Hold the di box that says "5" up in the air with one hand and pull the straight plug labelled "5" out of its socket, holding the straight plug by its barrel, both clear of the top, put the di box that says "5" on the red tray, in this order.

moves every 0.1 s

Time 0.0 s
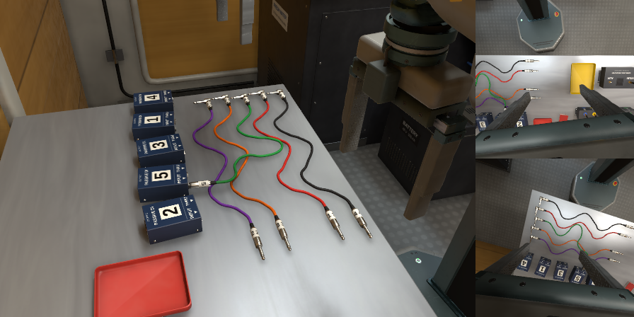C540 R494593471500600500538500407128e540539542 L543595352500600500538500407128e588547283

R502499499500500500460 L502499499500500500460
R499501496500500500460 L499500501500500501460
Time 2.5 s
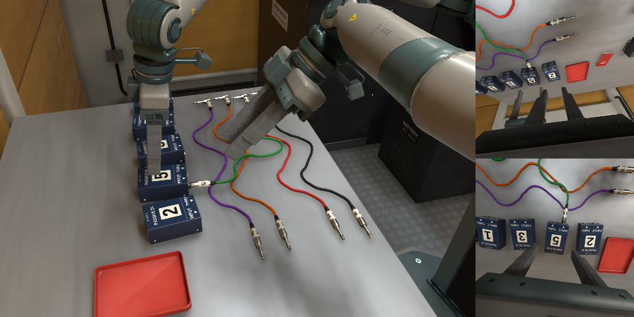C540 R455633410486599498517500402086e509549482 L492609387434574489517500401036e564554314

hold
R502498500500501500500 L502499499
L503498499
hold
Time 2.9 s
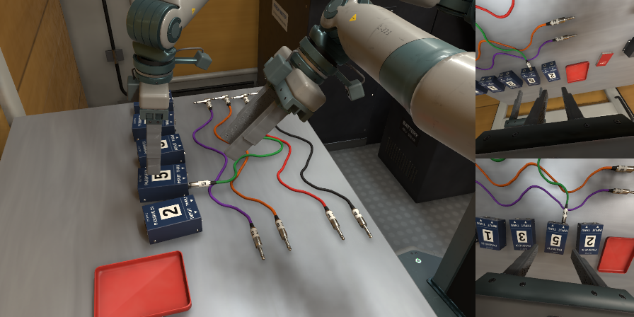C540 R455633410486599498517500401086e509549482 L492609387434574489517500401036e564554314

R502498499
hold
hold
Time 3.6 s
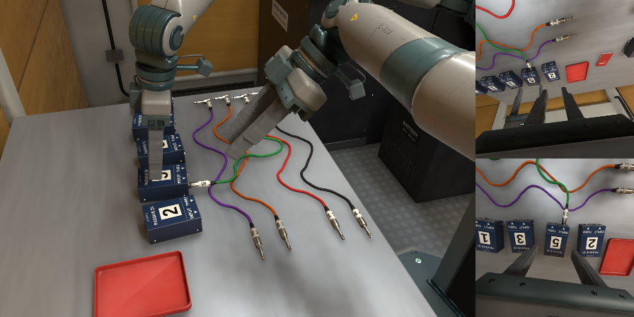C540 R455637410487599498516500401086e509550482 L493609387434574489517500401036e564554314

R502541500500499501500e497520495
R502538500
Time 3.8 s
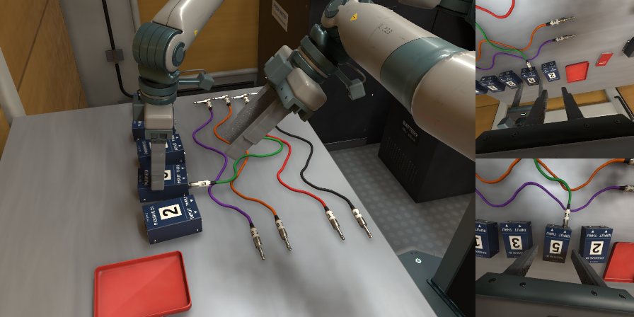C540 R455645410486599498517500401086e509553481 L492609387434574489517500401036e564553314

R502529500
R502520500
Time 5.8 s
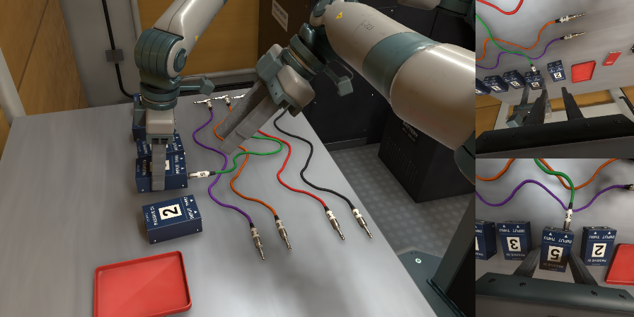C540 R455643410486599498517500401064e509553482 L489611395434574489517500401036e560554323

R502445500 L483514550e483514550
R502458500 L487511538
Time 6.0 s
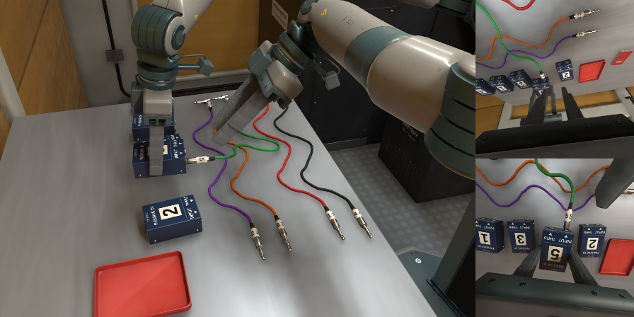C540 R455634411486599497517499401064e510549483 L486614404434574488517500401036e557556332

R501470499 L491508526
R502482499 L496503514
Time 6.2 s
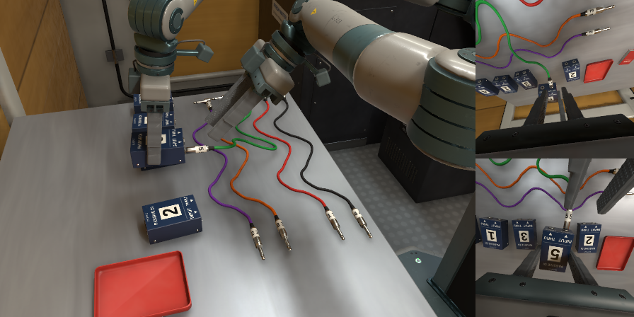C540 R455629411486599497516499401064e510546484 L484616409434574488517500401036e555558337

L499501506
hold
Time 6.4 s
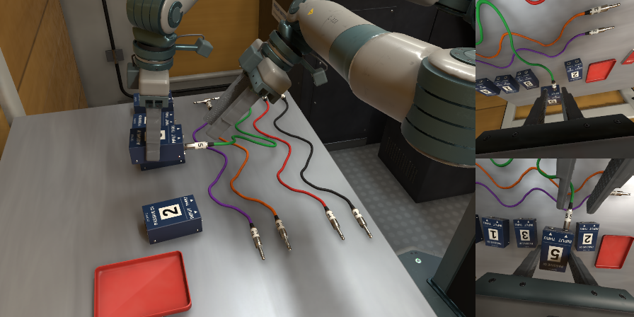C540 R455627411486599497516499401064e510545484 L483616411434574489517500401036e555558339

hold
hold
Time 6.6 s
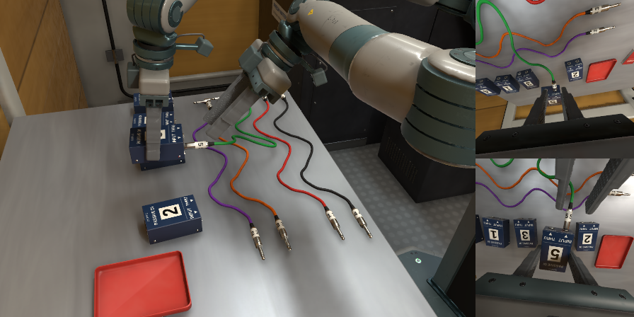C540 R455627411486599497516499401064e510545484 L483616411434574489517500401036e555558339

hold
hold
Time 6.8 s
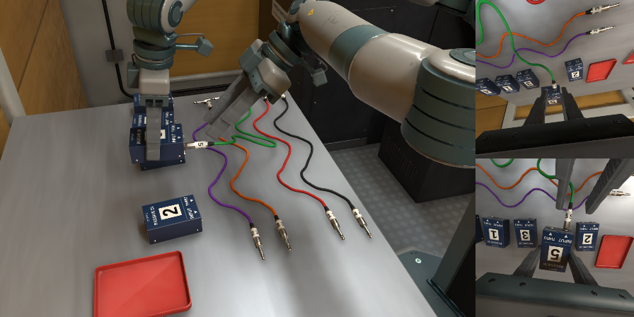C540 R455627411486599497516499401064e510545484 L483616411434574489517500401036e555558339

hold
L498504499
L493511498
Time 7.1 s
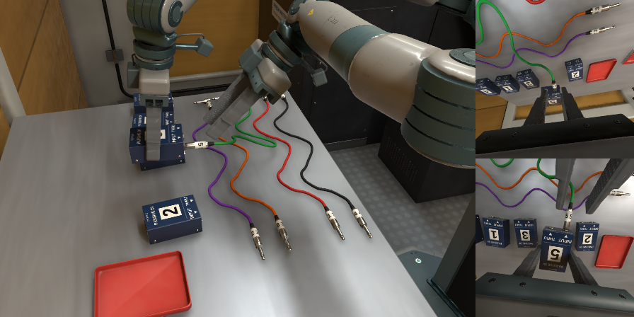C540 R455627411486599497516499401064e510545484 L483616411434574489517500401036e555559338

L486520497
L482525497500501500500
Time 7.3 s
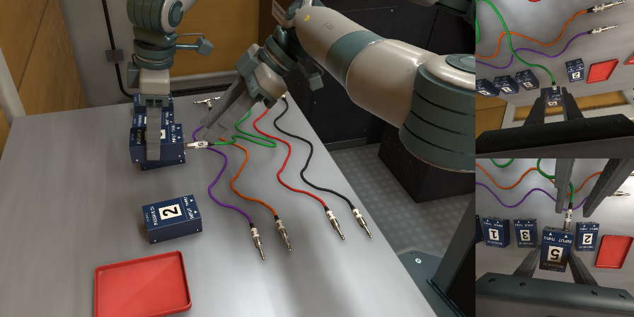C540 R455627411486599497516499401064e510545484 L481619411434574489517500401036e554561339

L484523497
L488517498
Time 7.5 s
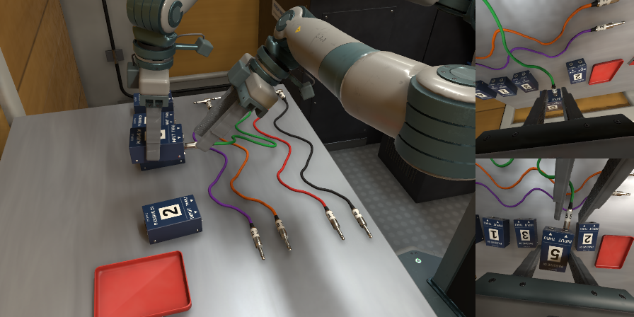C540 R455627411486599497516499401064e510545484 L477624410434574489516500401036e554564340

L495509499
hold
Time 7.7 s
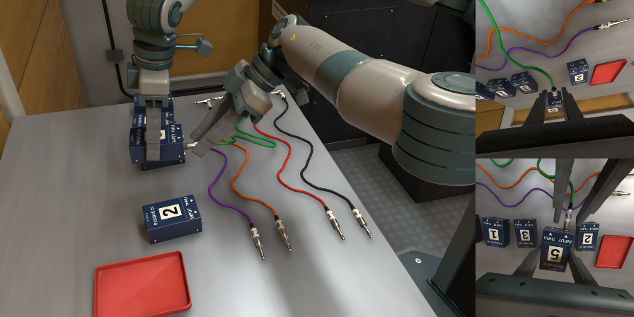C540 R455627411486599497516499401064e510545484 L476626410434574489516500401036e554566340

hold
L501499499500500500464
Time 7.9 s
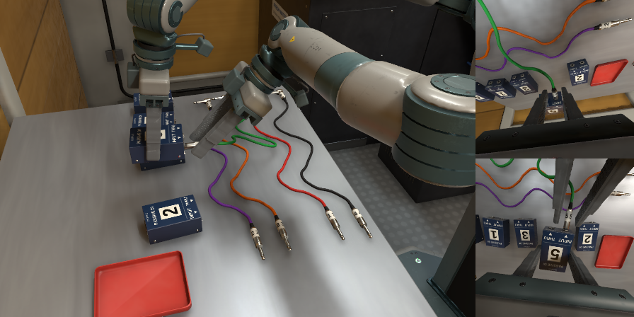C540 R455627411486599497516499401064e510545484 L476627410434574489516500401036e554566340

hold
hold
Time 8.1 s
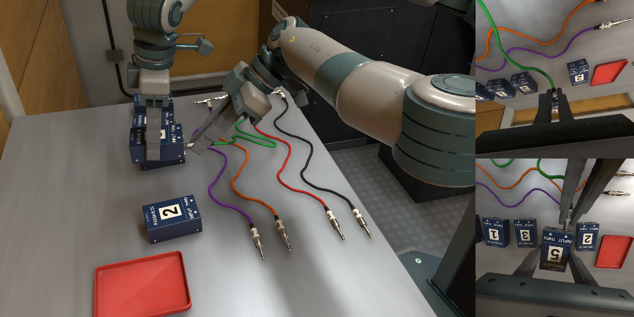C540 R455627411486599497516499401064e510545484 L476627410434574489516500401014e554566340

hold
hold
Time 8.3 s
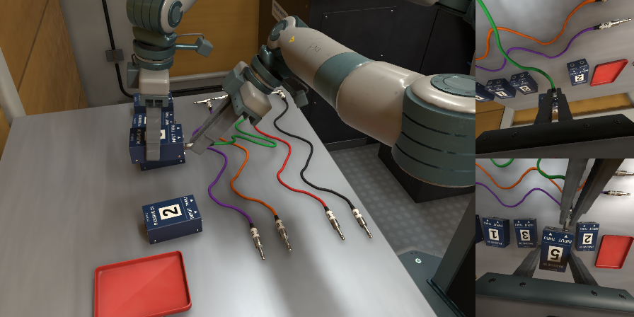C540 R455627411486599497516499401064e510545484 L475627410434574489516500401012e554566340

hold
hold
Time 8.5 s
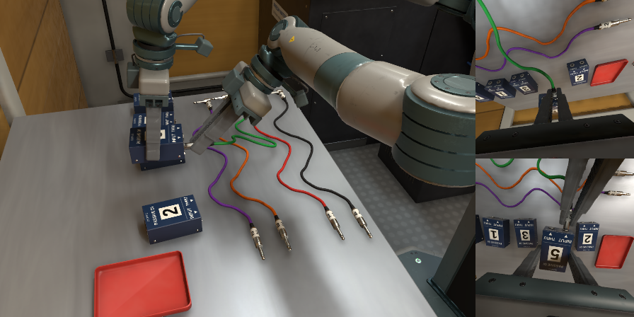C540 R455627411486599497516499401064e510545484 L475627410434574489516500401012e554566340

L505498500e500497501
L508498501
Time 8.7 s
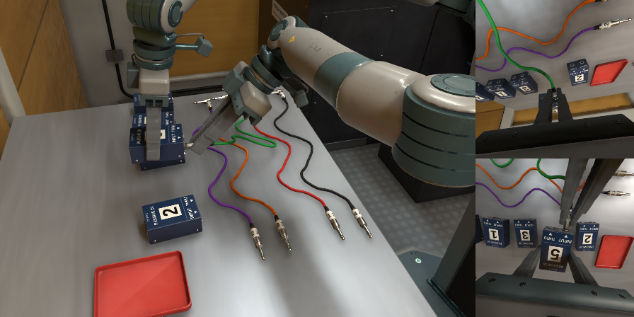C540 R455627411486599497516499401064e510545484 L475627410434574489516500401012e554566340

L512498502
L516498502
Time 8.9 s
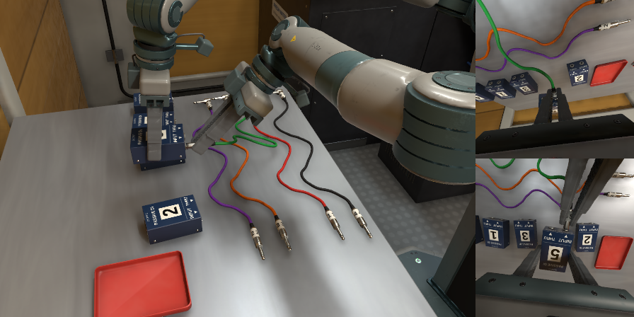C540 R456627411487599497517499401064e510546484 L476627410434574489516500401012e554565340

L520498503
R496497500500501501500 L524499504
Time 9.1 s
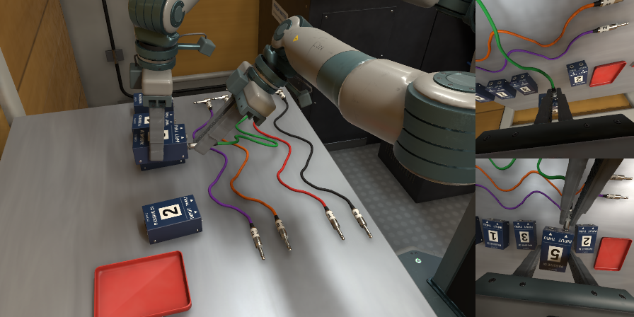C540 R457627410488599497517499401064e511545484 L478627410434574489516500401012e554565339

L529499506
L533499507
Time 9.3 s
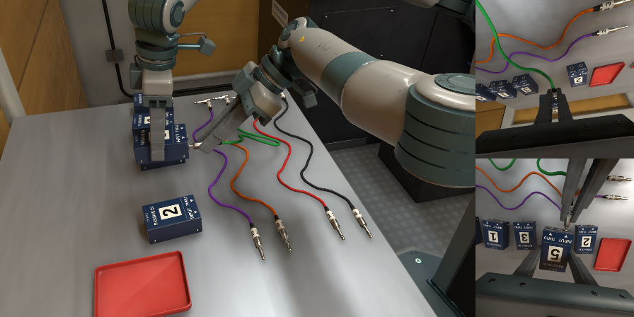C540 R457627411488599497517499402064e510546484 L480627410433573489516500401011e554565339

L531499506
R501497499 L522498502
